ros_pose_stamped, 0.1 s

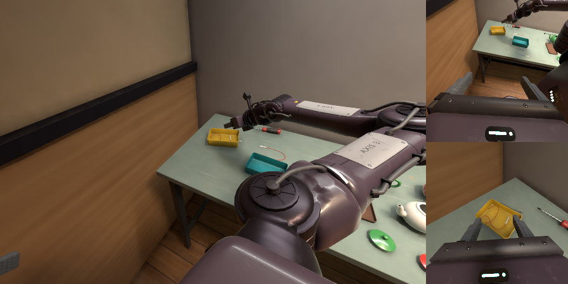R 319 -728 151, 67 -42 -62, -53 -85 0, 70. L 301 -34 319, 7 -81 -58, -99 -11 3, 110. Camera 92 -79 572, 36 -70 -61, -89 -46 0
right_pose: {position: {x: 0.3192, y: -0.7276, z: 0.1508}, orientation: {x: 0.864, y: -0.246, z: 0.421, w: 0.121}}
right_gripper: {position: 0.0702}
left_pose: {position: {x: 0.3014, y: -0.0338, z: 0.3187}, orientation: {x: 0.668, y: -0.586, z: 0.331, w: 0.316}}
left_gripper: {position: 0.1100}

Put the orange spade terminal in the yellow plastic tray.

finished: true
